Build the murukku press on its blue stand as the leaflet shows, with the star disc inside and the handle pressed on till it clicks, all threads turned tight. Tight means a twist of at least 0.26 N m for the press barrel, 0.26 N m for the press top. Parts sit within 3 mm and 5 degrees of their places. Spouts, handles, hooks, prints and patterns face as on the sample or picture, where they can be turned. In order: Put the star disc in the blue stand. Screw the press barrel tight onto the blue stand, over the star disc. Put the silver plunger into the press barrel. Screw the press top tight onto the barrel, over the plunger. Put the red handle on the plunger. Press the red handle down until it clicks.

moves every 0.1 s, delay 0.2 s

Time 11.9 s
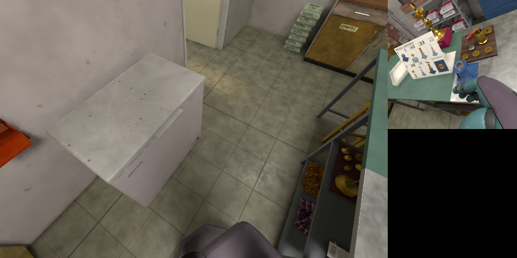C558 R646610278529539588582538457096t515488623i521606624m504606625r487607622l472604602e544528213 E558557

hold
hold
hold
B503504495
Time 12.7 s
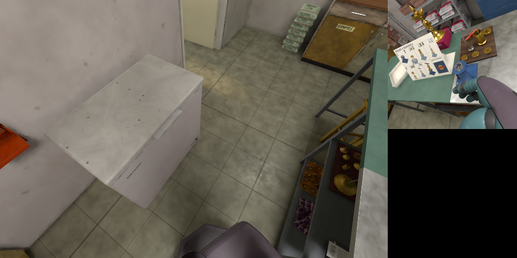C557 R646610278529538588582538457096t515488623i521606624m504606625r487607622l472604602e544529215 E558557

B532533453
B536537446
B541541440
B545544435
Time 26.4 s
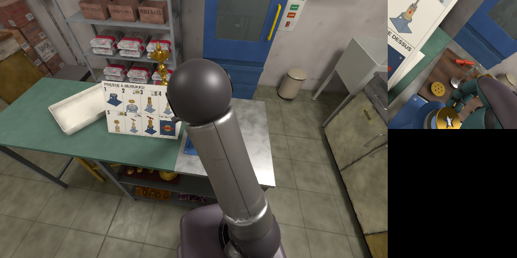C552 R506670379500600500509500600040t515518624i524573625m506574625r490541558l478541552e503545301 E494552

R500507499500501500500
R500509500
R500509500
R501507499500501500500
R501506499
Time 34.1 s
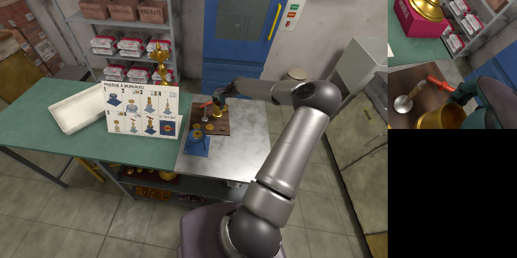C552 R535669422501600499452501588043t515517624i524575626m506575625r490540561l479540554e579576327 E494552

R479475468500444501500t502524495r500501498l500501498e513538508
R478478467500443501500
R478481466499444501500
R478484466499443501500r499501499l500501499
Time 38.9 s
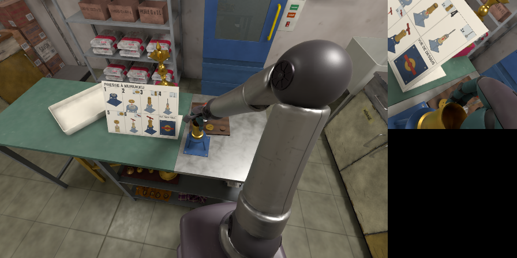C552 R506659379499600500467500594043t515516624i524574625m506574625r490543556l478542550e535539301 E494552

R501500498500525499500
R500500498500528499500e431510480
R500500498500531499500
R501500498500537499500
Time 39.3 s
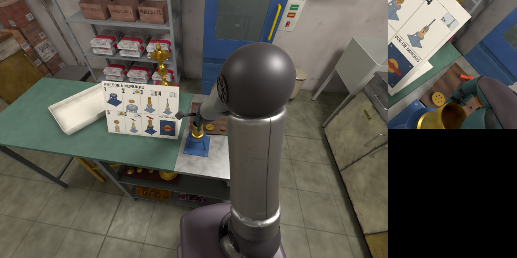C552 R506659379499600500494500600043t515516624i524574626m506574625r490543556l478542550e515539296 E494552

R501500498500547499500
R500500498500557499500
R500500498500565498500e427546487
R500500497500569498500
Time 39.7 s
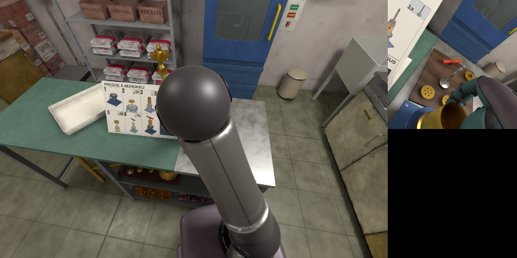C552 R506659379499600500537501593043t516516625i524574626m507574625r490543556l478542550e492547289 E494552

R500500497500571499500
R499500497500571499500
R499500498499571499500
R499500498499571500500
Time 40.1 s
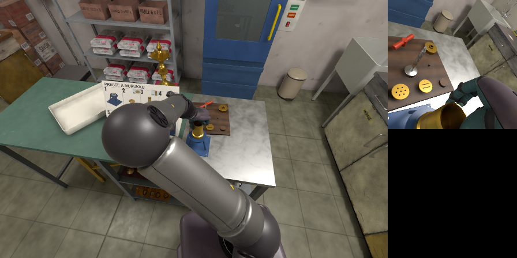C552 R507659379499600501591500542043t516516625i524574626m507574625r490543556l478542550e475561291 E494552

R499500498499571500500
R499500498499571500500
R499500498498571501500
R499500498498565501500
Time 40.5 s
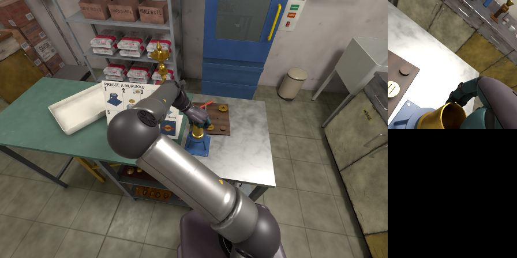C552 R507659378500600502594500465043t516516624i524574626m506574625r490543556l478542550e473574306 E494552

R499500498498545501500
hold
hold
hold
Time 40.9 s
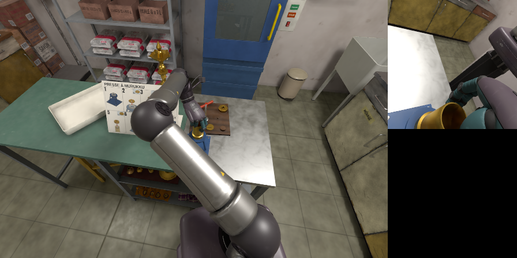C552 R506659378501600501556500417043t516516624i524574626m506574625r490543556l478542550e478580316 E494552

hold
R500500499500498501500t502522496i498489498m499490498
R500501499500495501500t501510499i499495499m500496499
R500501498500485500500t500499500i500501500m500501500
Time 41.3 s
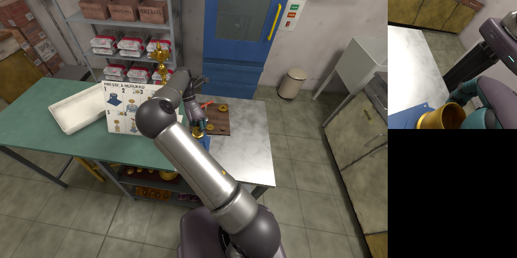C552 R506659378501600500549500413043t516516625i524574626m506574625r490543556l478542550e479580318 E494552

R500501498500472500500t500497500i500503500m501502500
R500500499499456500500t500496500i500504500m500504500
R501499499499445500500t499495500i500507500m500507500r500499502l500499501
R501498499500437500500t499497500i500505500m500507500r500498506l500498505
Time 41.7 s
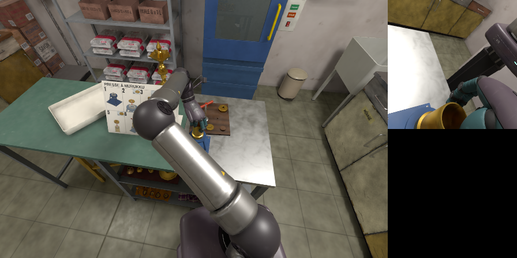C552 R506660378500600501560500420047t516514625i524576626m506575625r490543556l478542550e477579315 E494552

R501498499500434499500t499499500m500504500r500499504l500498504
R500499499500432499500t499501500m500501500r500497505l501499506
R500499499500432499500r500498504
R500499499500431499500l501500504
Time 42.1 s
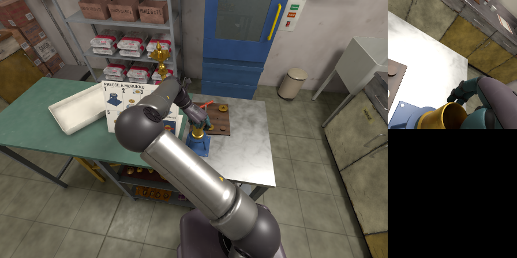C552 R507660378499600500598501480057t515510625i524582626m506583625r490541560l478540555e473569299 E494552

R500499499500432499500r500500502l500500502
R500499498501432499500r500500502
R499499498501432500500l500500501
R499499498501436500500r500501501
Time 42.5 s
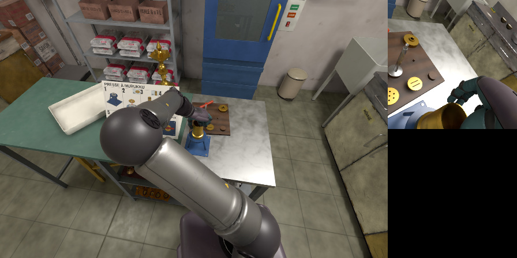C552 R507660379500600500585500553056t515511625i524582626m506582625r490539564l479539559e480556289 E494552

R499499498501440500500r500501501
R500499499501448500500
R500498499501457500500
R500497500501464500500
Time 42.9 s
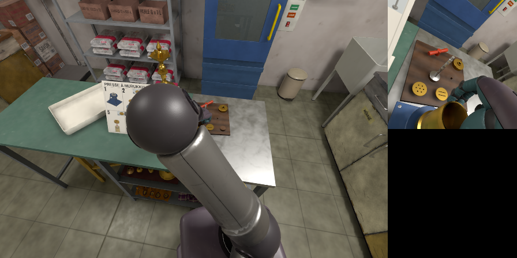C552 R506660379500600499531501595056t515511625i524582626m506582625r490540566l479539560e499543292 E494552

R500496500501470500500
R501497499501473501500
R501497499501475501500
R501498499501476501500
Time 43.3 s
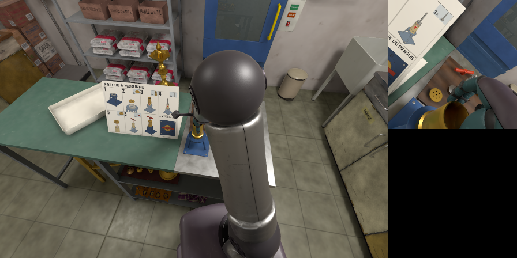C552 R506660378501600500491500600056t515511625i524582626m506582625r490540566l479539560e520539298 E494552

R501497500501480501500
R501497500500487501500
R501498500500493501500
hold
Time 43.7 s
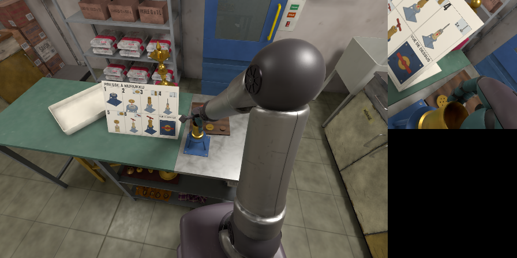C552 R506660378500600500466500594056t515511625i524582626m506582625r490540566l479539560e539539302 E494552

R500500499
hold
Rt500503500i500496500m500496500
R501499499500501500500t500505500i500495500m500495500
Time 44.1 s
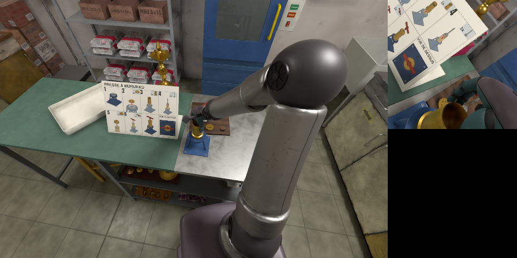C552 R506660379500600500462500593056t515511625i524582626m506582625r490540566l479539560e542540303 E494552

Ri500495500m500495500
R501499499500502500500t500504500i500495500m500495500
Rt500499500i500495500m500495500
R500499499500502500500i500499500m500498500
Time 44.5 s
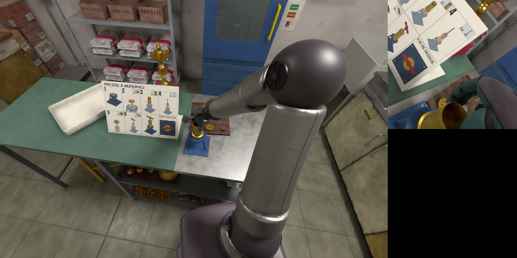C552 R506660379500600500463500593048t515515625i524577626m506577625r490540566l479539560e541539303 E494552

R501500499500503500500t500506499i499497499m500498499r500500499
R501500498500508500500t501514498i499494499m500495498r500500497l500500497
R501500498500514500500t501519497i499491499m500492498l501500497
R501500498500520500500i499491499m500492498r500500497
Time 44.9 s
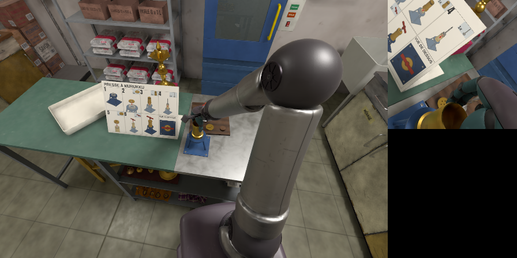C552 R506660379500600500465500594046t515515624i524575625m506576625r490540566l479539560e539539302 E494552

R501499499500523500500t502517497i499489498m500490497r500500497l501501498
R501499499500525500500l501500498
R501500499500527500500r500500497l500500498
R501499499500530500500m499490498r500500497l500500498
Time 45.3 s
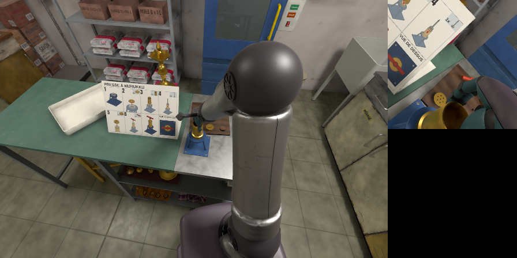C552 R506660379500600500489500599043t514517624i524575625m507575625r490540561l479540556e520539297 E494552

R501499498500532499500
R501500498500542499500t503517497r500501497l500501498
R501499498500554499500e420537477
R501499498501564499500
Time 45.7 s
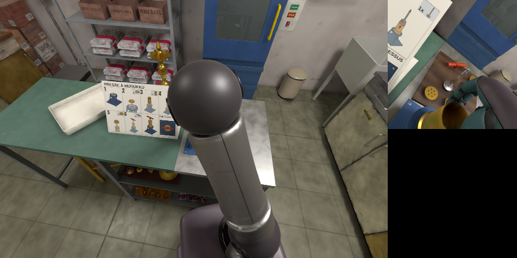C552 R506660379499600499525501597043t515517624i524575625m506575625r490540558l479540553e499543291 E494552

R501499498501569499500m500491498r499501499l500501498
R501499498501570499500
R500499498500570500500
R500499498500570500500t501518497r500502499
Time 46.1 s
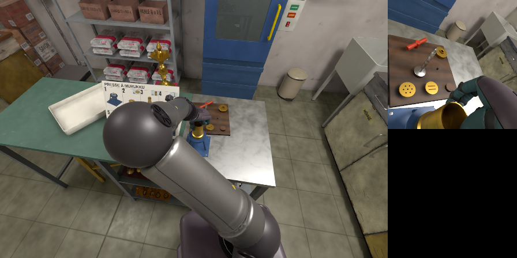C552 R507660379500600500577500564043t516516624i524575625m506575625r490541557l478541552e481554287 E494552

R500500498499570500500
R500500497499570500500
R500500497499570501500
R500499498499571501500
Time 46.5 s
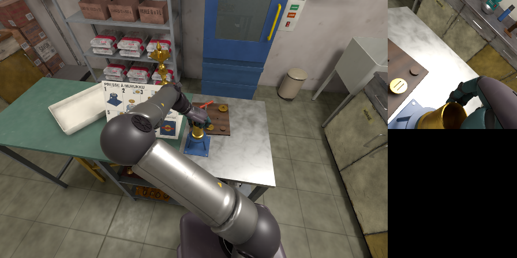C552 R506660378500600501598500481043t515516624i524575625m506575625r490543556l478542551e471573299 E494552

R500499498499569501500
R500499498499553501500
R500499498499531500500
hold
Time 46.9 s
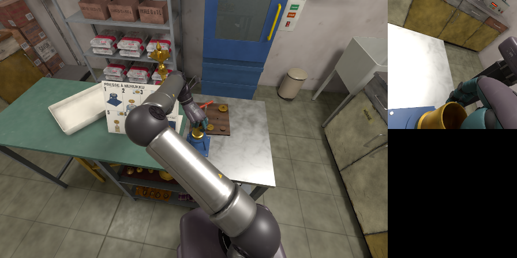C552 R506660378500600501565500424043t515516624i524575625m506575625r490543556l478542551e474580312 E494552

hold
hold
hold
R501499498500498501500t500511499i499494499m500495499
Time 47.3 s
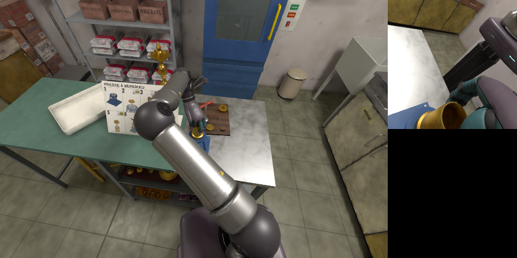C552 R506660378501600500549500413043t516516624i524575625m506574625r490543556l478542551e477582317 E494552

R501499498500494501500t500502500i500499500m500499500
R501499498500483501500t500498500i500502500m500502500
R501499499500468500500t500497500i500504500m500504500
R501500499500451500500t499495500i500506500m500507500r500499501l500499501
R502499499500438500500t499496500i500506500m500506500r500499502
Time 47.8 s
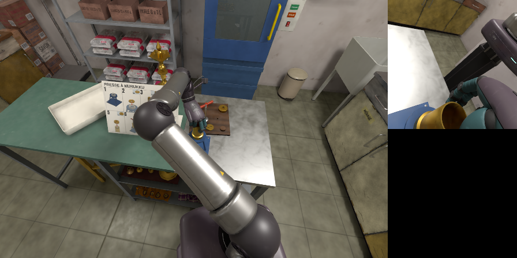C552 R506660378500600500554500416046t517515625i525576625m506575626r490543556l478542551e477581316 E494552

R502499499500430499500t499498500i499503500r500498506l500499504
R502498499501426499500t499501500r500499504l500499504
R501499500501425499500r500497504l501499506
R501499500500425499500r500498504
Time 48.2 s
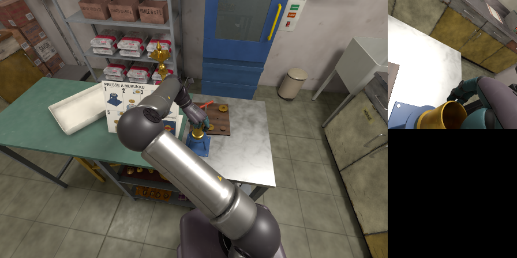C552 R506660378499600500596501470057t516510625i524582625m506582625r490541560l478540553e472572300 E494552

R501499499500425499500l500500503
R501499499501425499500l500500502
R500500498501425499500r500501502
R500500498501427500500
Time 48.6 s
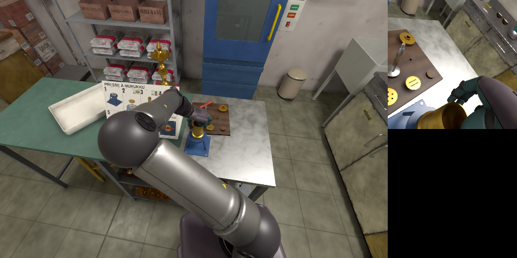C552 R507660379500600499587501550055t515512625i523582625m506582625r490539564l478540558e478557288 E494552

R500499498501438500500
R500498499502450500500
R499497499502460500500
R499497499502466501500
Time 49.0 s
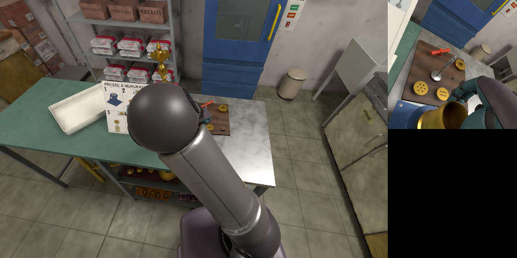C552 R507661379500600498535501593055t515512625i523582625m506582625r490540566l478539559e494546291 E494552

R500497499501471501500
R501497499501473501500
R501497499501475500500
R501498499500476500500
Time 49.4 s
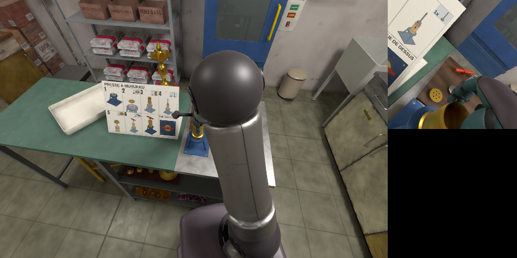C552 R506661378501600500491500600055t515512625i523582625m506582625r490540566l478539559e520539298 E494552

R501498500500477501500
R501498500500476501500
R501498500500475501500
R501498499500471501500e589529517
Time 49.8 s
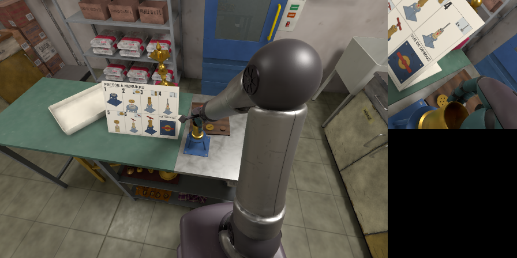C552 R506661378501600500468501595055t515512625i523582625m506582625r490540566l478539559e535539302 E494552

R500498500500466501500
R501496500501471502500
R501495501502481502500
hold
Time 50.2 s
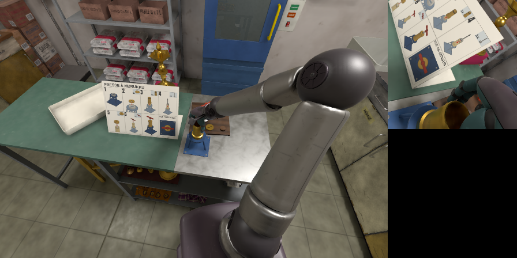C552 R505661378501600499436502577055t515512625i523582625m506582625r490540566l478539559e569551309 E494552

hold
hold
hold
Rt500505500i500495500m500495500
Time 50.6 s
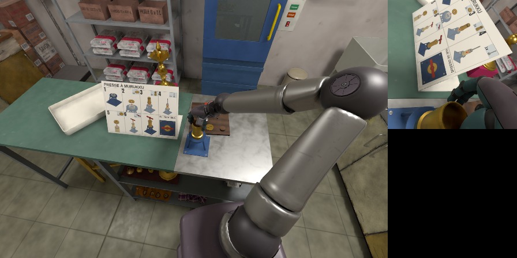C552 R505660379500600501428499569055t515512625i523582625m506582625r490540566l478539559e575554310 E494552

R500499499500501500500
Ri500495500m500495500
R500499499500502500500t500499500i500495500m500495500
R500499499500502500500i500495500m500495500
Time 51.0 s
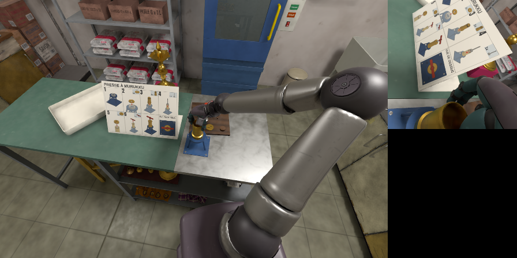C552 R505660379500600501428499569047t515515625i523577625m506578626r490540566l478539559e574554310 E494552

R500500499500504500500i501500500m500494500
R500501498499513500500t500509499i500497499m500497499
R501501498499523500500t501518497i499493498m500493497r500500497l501500498
R501500498500529500500t502525495i498488498m500489496
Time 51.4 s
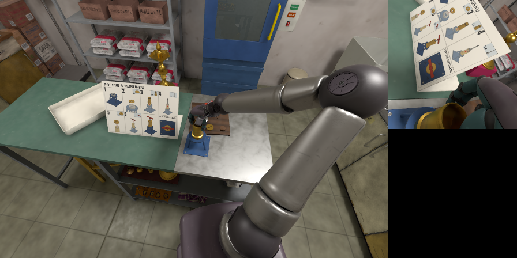C552 R505660379500600501430499572047t515513625i524576626m506575626r490540566l478539559e573553309 E494552

R501498499501529500500t503522495r500500497l501501497
R501498499501528500500t503522495i499487498m500486496r500500497
R501498499501526500500t504522496r500500497l500500498
R501498499500525500500r500500497l500500498
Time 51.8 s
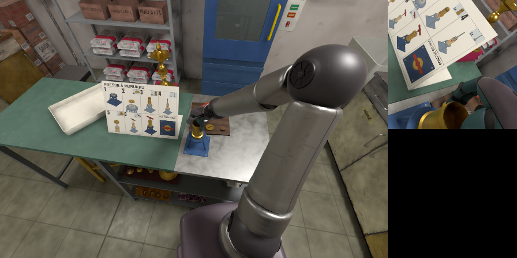C552 R506661378500600500457500590043t514517624i524575625m506575625r490540562l479540556e546541305 E494552

R501498499500524500500
R501498499500524500500i498488498r500501497l500501498
R501498499500526500500
R501498498500528499500
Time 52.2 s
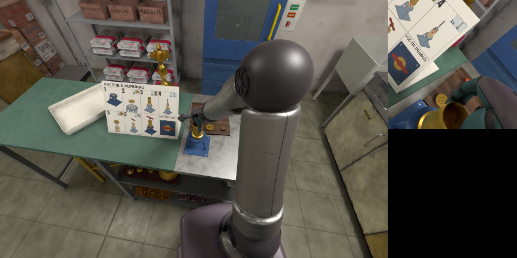C552 R506661378499600500483500599043t514517624i525574625m507575625r490540559l479540554e524539299 E494552

R501498498500530499500m499487497r499501498l500501498
R501499498500537499500e424522475
R501499498501546499500
R501498498501556499500r500502499l500500499e422539477
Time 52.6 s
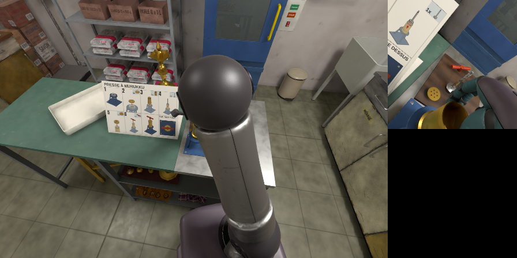C552 R506661378499600499516501599043t515517624i525575625m506575625r490541557l478542552e503542292 E494552

R501498498501563499500
R501498498500568499500
R501498498500570499500
R500498498500570499500
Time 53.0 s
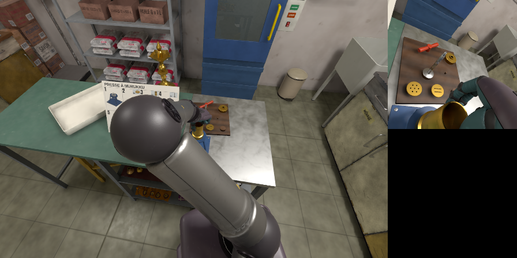C552 R507660379499600500566500575043t516517624i524575625m506575625r490543556l478542551e485551287 E494552

R500499498500570500500
R500499497499570500500
R500499497499570500500
R500499497499571500500
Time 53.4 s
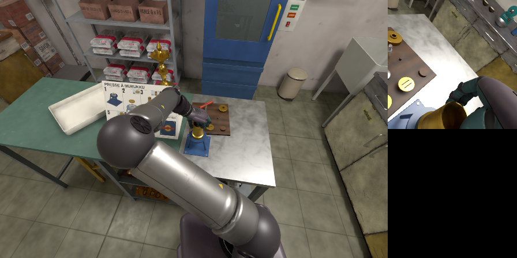C552 R507661379500600501600500507043t514517624i524574625m506575626r490543556l478542551e471567293 E494552

R500499497499571501500t507523495
R500498498499559501500
R500498499499538501500t514522495i497487497
hold
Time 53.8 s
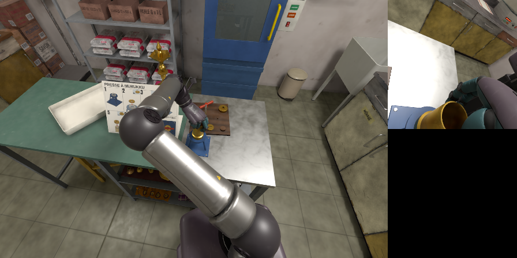C552 R506661378501600501576500435040t507518624i525574626m506573625r490543556l478542551e472579309 E494552

R503498501t518520496i497485497m500491497
hold
Rt518520496
R505498502501502500500t519522495i496484496
